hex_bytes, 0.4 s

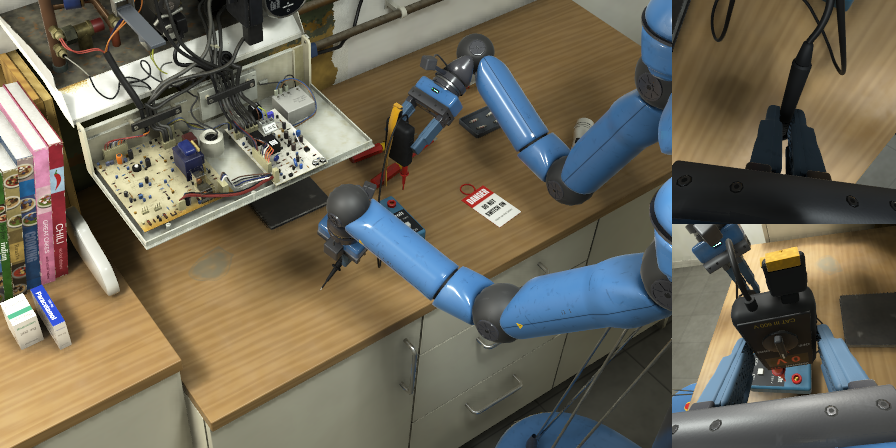R 144 1305 1513, -64 50 -59, -68 0 73, 62. L 23 1420 1300, -2 94 34, 78 23 -58, 11. Camera 2312, 0 72 70, 100 -1 0

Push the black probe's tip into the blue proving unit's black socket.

80080080080080080072EA9776080B860AF164AFFF
